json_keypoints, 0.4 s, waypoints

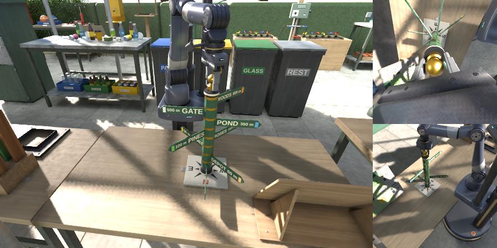R 449 204 449, 0 0 -100, -90 -44 0, 47. Base. Camera 1167 200 729, -84 -11 -54, -13 99 0
{"arm": {"points": [448.9, 203.6, 569.3, 479.2, 218.7, 449.4, 418.9, 189.0, 449.2]}, "base": [0.0, 0.0, 0.000]}

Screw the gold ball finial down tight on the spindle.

{"arm": {"points": [448.2, 204.6, 569.3, 460.3, 226.5, 449.3, 437.2, 181.9, 449.3]}, "base": [0.0, -0.1, 0.000]}
